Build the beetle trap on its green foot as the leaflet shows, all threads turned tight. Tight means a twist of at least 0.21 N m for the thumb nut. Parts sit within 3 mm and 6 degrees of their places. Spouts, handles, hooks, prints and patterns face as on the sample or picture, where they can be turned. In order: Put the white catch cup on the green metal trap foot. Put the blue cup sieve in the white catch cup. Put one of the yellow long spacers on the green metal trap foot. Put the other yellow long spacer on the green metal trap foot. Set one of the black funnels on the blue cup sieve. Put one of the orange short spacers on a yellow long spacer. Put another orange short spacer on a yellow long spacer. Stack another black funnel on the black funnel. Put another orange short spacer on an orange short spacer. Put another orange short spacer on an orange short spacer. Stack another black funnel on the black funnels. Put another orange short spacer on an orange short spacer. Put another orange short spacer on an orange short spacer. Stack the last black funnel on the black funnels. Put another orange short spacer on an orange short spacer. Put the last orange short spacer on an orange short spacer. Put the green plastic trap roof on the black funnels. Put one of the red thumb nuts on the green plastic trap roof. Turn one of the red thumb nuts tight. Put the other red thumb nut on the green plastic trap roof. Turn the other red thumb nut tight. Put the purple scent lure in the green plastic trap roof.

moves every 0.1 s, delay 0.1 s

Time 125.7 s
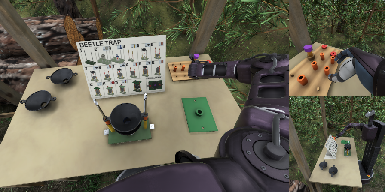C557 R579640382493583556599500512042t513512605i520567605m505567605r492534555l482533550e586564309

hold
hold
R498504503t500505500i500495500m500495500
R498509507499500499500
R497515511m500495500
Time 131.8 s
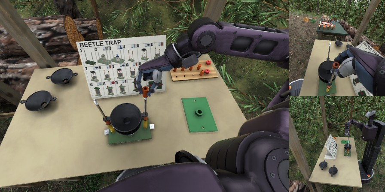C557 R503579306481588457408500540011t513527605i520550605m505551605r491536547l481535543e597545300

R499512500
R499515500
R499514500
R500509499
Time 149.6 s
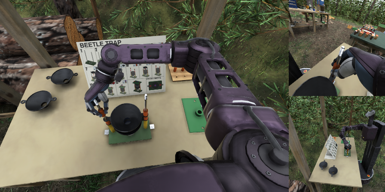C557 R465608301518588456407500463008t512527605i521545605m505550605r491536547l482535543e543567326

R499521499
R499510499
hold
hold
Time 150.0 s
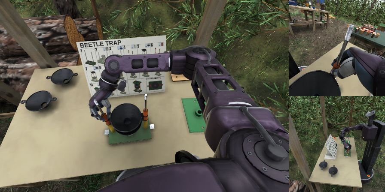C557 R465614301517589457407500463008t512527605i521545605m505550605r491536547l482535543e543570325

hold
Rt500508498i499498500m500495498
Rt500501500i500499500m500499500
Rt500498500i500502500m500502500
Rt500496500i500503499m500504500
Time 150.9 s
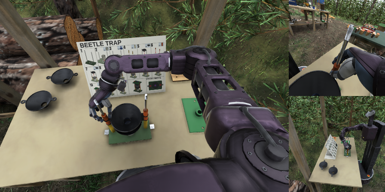C557 R465614301517589457407500463029t513518605i521558605m505560605r491535549l482535543e544570325

Rm501500500r500499505l501499505
Rr500499504
Rr500501503l501499503
Rr500500502
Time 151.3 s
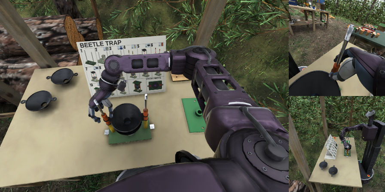C557 R465614301517589457407500463033t512516605i520562605m506562605r492534554l482533549e544570325

Rl500500501
hold
R499498500
R498492502
R496486506501499500500
R494480510502496499500
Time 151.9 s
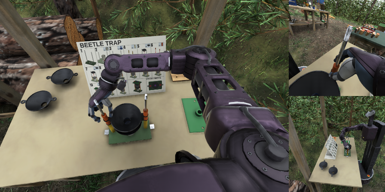C557 R464612301517589457407500463033t512517605i520562605m506562605r492534556l482533550e543569326

R491479512505492498500
R488485511509486498500e473479505
R485492510512480497500e464470504
R484495511515475496500e456460502
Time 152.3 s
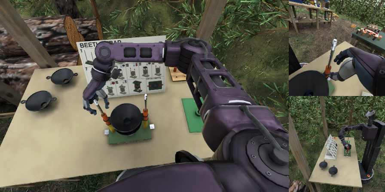C557 R461605307524592468413505450033t512517605i520562605m506562605r492534556l482533550e533561327

R484495511517474496500e455459498
R486496510515476496500e460463495
R489497508512481497500e467469492
R493498505508487498500e478481494
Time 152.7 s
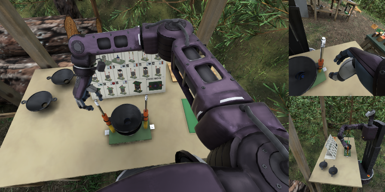C557 R456605312535594497435522427033t512517605i520562605m506562605r492534556l482533550e517547326

R496498503505493499500e488489496
R498498501503497500500
R499500499501499500500
hold
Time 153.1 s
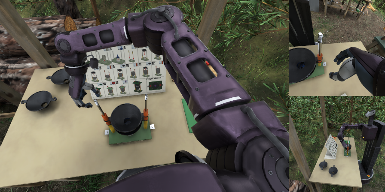C557 R454603314536593506443527423033t512517605i520562605m506562605r492534556l482533550e514543325

hold
hold
B504504504
B512512512
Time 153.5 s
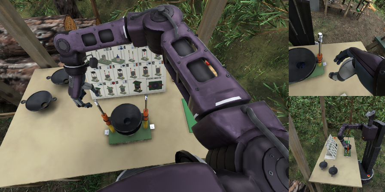C557 R454603314536593506443527423033t513517605i520562605m506562605r492534556l482533550e513543325

B522523522
B530532530
B537539537
B541543541
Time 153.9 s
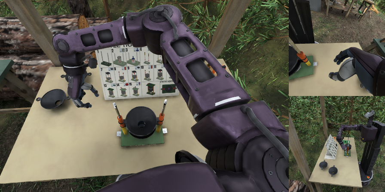C557 R453603314536593506443527423033t512517605i520562605m506562605r492534556l482533550e512543325

B542545542
B541544541
B537540538
B531533532
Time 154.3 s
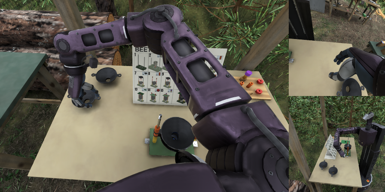C558 R454604314537593506443527423033t512517605i520562605m506562605r492534556l482533550e515543324

B524525525
B515515515
hold
hold
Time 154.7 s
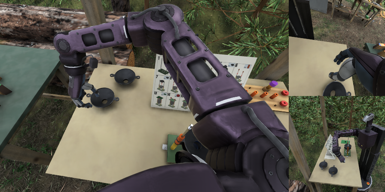C558 R455603313537593506443527423033t512517605i520562605m506562605r492534556l482533550e515543324

hold
hold
hold
hold
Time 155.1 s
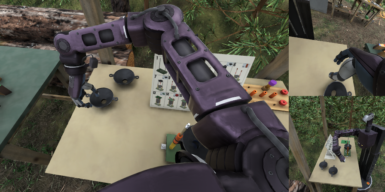C557 R454603314536593506443527423033t512517605i520562605m506562605r492534556l482533550e513543325

hold
hold
R498505500502497501500
R496512502504494501500e492499497
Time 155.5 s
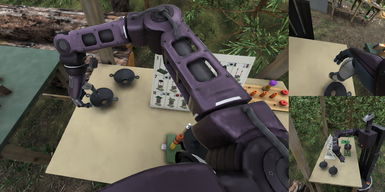C557 R454604314536593507444528422033t512517605i520562605m506562605r492534556l482533550e513544325

R493523504507488502500e486501495
R490533506510483504500e483508494
R486545508514477505500e479518492
R485552511516473506500
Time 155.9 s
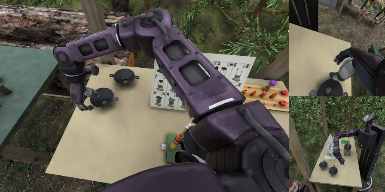C557 R450617318528592526460536416033t512517605i520562605m506562605r492534556l482533550e506547322

R486548511515474506500
R488542509513478505500e488528492
R491530506510484504500e493524494
R495519503507490502500e497517496
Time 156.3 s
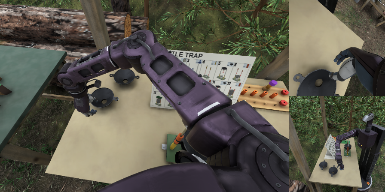C557 R445634322511587548484549414033t512517605i520562605m506562605r492534556l482533550e501558319

R497509501
R499503500501498501500
hold
R500499499500500500500
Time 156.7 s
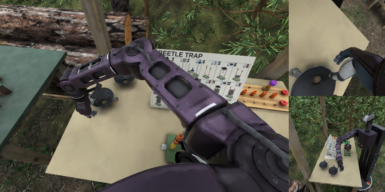C557 R444636323507586551487551415033t513517605i520562605m506562605r492534556l482533550e501560319

hold
hold
R500504502t500506500i500496500m500495500
R501510505e501512498
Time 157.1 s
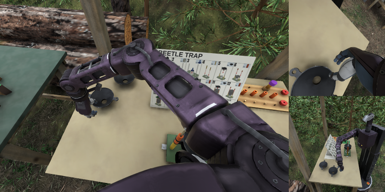C557 R444636324508586551487551415031t513517605i520561605m506561605r492534556l482533550e501560318

R501516509t500506500i500496500m500495500e502520496
R502520512t500506500i500496500m500495500e502524495
R501519511i500496500m500495500e500520494
R501514508t500505500i500496500m500495500e500515495
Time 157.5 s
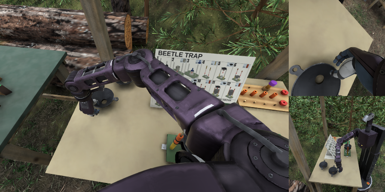C557 R445644328508586550487551415018t513525605i520556605m506554605r492534556l482533550e501568316

R501507504t500505500i500496500m500495500
Rt500505500i500496500m500495500
Rt500506500i500496500m500495500
Rt500506500i500495500m500495500
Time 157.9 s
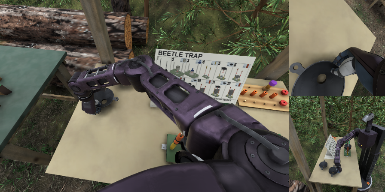C557 R445646329508586551487551415007t513530605i520551605m506548605r492534556l482533550e501571316

Rt500506500i500495500m500495500
Ri500495500m500495500
Rt500501499i500495500m500500499
R500498499i500495500
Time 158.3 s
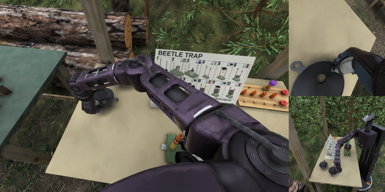C557 R445646329508586551487551415000t513533606i520546606m506545606r492534556l482533550e501571316

R499491499t501514495i499496498m499494497
R499482498t503530486i497489494m498485493r500500498l500500498
R500467492501500500500t507542473i495483490m497479488e506475510
R502454483501498500500t507543469i495479488m497477485r500500497l501500498e508465513
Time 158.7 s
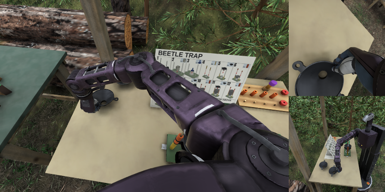C557 R445639328508586551487552415000t513536605i520545605m506545605r492534554l482533549e502566318

R503445472502496500500l501500498e508456512
R504443463503495500500r500500498e505451508
R505442458503495500500r500500498l500500498
R505442456503494499500r500500498l500500498e498446497
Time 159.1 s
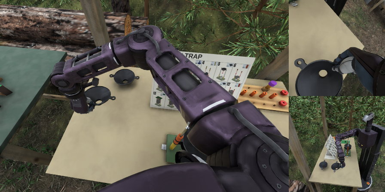C557 R446617316504584555492555417000t513537604i520545605m505544605r492534552l483533547e505548322

R505443457502494499500e494441490
R505443457502494499500r500500498l500501498e494441485
R504442456502494500500e495446482
R504442456503494500500e496453481
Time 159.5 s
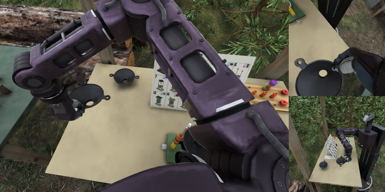C557 R448594299499582558499558418000t513537604i520545605m505544605r492534550l482534544e503524317

R504443457503494499500t507541470r500501498l500501499e496458479
R504443458503495499500e497458475
R504446459502495499500e498459472
R504451463502495500500e501457468
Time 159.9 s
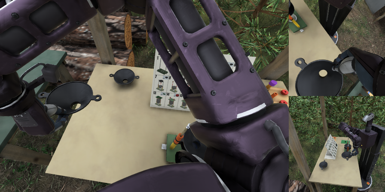C557 R449571283495579561506561421000t513536604i520545605m505544605r492535548l482535543e502508307

R503463471502496500500e503463470
R502476482e503473476
R500489492500499500500i495479488m498479486r500501499e502486487
hold
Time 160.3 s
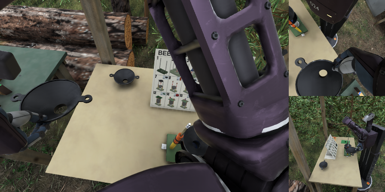C557 R450560275492578562509563423000t513536605i520545605m505544605r492535548l482535543e503496298

R499500500
hold
hold
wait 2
R500500500
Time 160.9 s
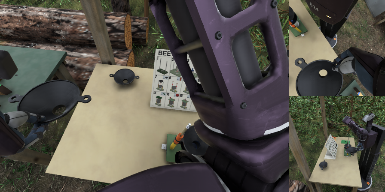C557 R450560275492578562509563422000t513536605i520545605m505544605r492536547l482535543e503496298

hold
R501500500
hold
R500500500
Rt506541470m498479486
B499498499
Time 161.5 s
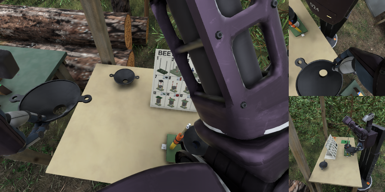C557 R450560275492578562509563422000t513536605i520545605m505544605r492536547l482535543e504496298

B495491496
B490482491
B484473487
B479464483
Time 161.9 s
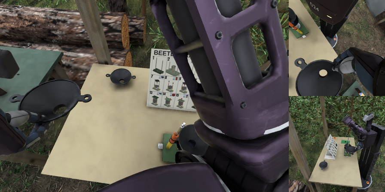C557 R451561275493578562509562422000t513536605i520545605m505544605r492536547l482535543e505496298

B475457479
B471451475
B469447474
B466443472
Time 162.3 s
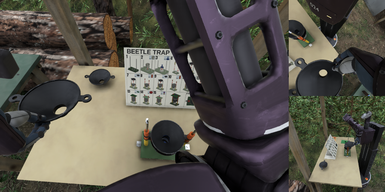C557 R450561275492578562509562422000t513536605i520545605m505544605r492536547l482535543e504496298

B466442471
B466442471
B467444472
B468447474
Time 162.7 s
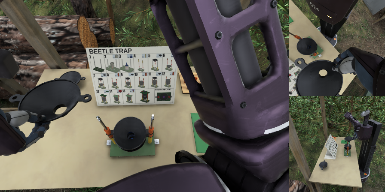C557 R450560275492578562509562422000t513536605i520545605m505544605r492536547l482535543e503496298

Rt505541470i494478487 B471451476
B475457479
B479464482
B484473487
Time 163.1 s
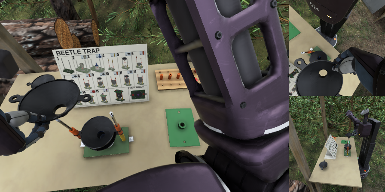C557 R450560275492578562509563422000t513536605i520545605m505544605r492536547l482535543e502496298

B490482491
B495491496
hold
hold
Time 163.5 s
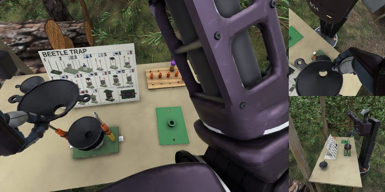C557 R450560275492578562509563423000t513536605i520545605m505544605r492536547l482535543e503496298

hold
hold
hold
hold
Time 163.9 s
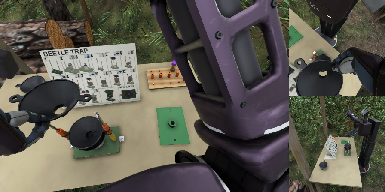C557 R450560275492578562509563422000t513536605i520545605m505544605r492536547l482535543e504496298

hold
R499509499e499508500
R499520499e496512501
R498535499
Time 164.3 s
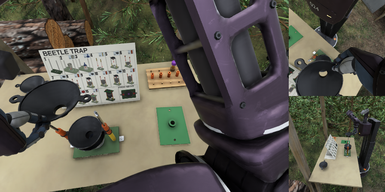C557 R450562275492578562509563422000t513536605i520545605m505544605r492536547l482535543e503497298

R497545499e482525512
R497542499500499499500e482531516
R498529499e487528514
R500515499e494516508
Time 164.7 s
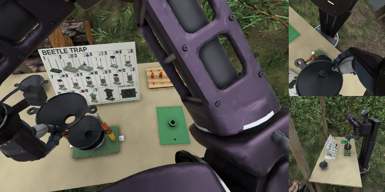C557 R449577275493578562510562423000t513536605i520545605m505544605r492536547l482535543e497507303

R501505499e498506504
hold
hold
hold
R500500500501499500500
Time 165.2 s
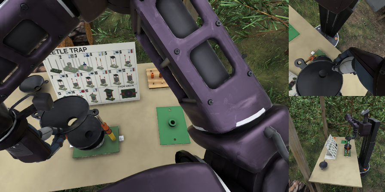C557 R449579275492578562510562423000t513536605i520545605m505544605r492536547l482535543e496509304

R500500500502498500500
R500500500502496500500
R500500499502495500500
R500500500502495500500
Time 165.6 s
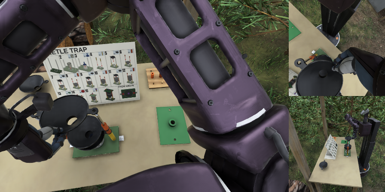C557 R449579275489577563514564425000t513536605i520545605m505544605r492536547l482535543e496509304

R500500500502496500500
hold
R500499499501499500500t505541471i494478486m498480487
hold
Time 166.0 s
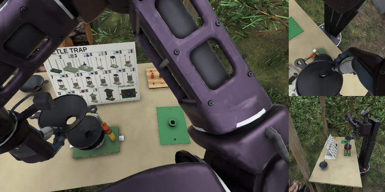C557 R449579275487575564516566426000t513536605i520545605m505544605r492536547l482535543e496508303

R500500499
hold
R500501499
R501503499
R501505499
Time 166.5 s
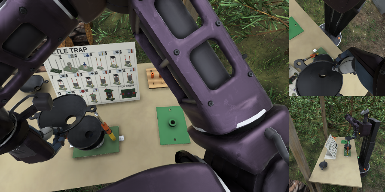C557 R449579275487575565516566427000t513536605i520544605m505544605r492536547l482535543e496509303

R500506499e498506503
R500507499e497510505
R500509500e497513506
R500508500e498511505
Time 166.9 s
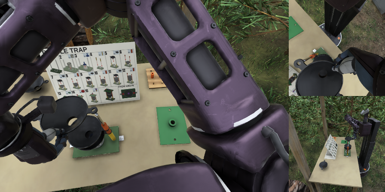C557 R450582275487575565516566427000t513536605i520544605m505544605r492536547l482535543e495512305

hold
R500501499
hold
hold
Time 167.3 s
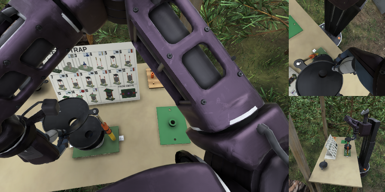C557 R450583275487575565516566427000t513536605i520544605m505544605r492536547l482535543e494513306

R500508499502501501500
R500515499504501501500e492508499
R500515498505500501500e491512500
R499510498504499501500e492511500
